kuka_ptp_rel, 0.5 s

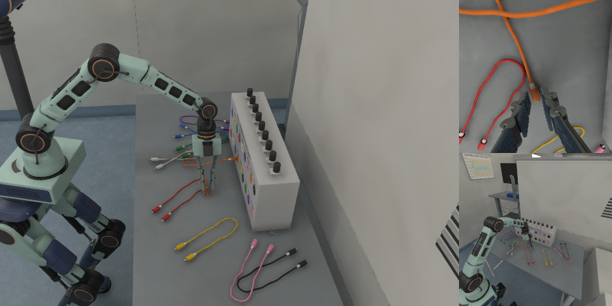R joints -15 40 -1 85 -21 56 99, 600 57 899, 9 -29 -95, 96 29 0, 20. Torso joints 307. Base. Camera 779 -1038 1972, -7 76 -64, 99 14 5

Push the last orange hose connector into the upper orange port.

PTP_REL {A1 0.99, A2 2.31, A3 1.52, A4 -2.38, A5 -1.08, A6 0.32, A7 0.73}
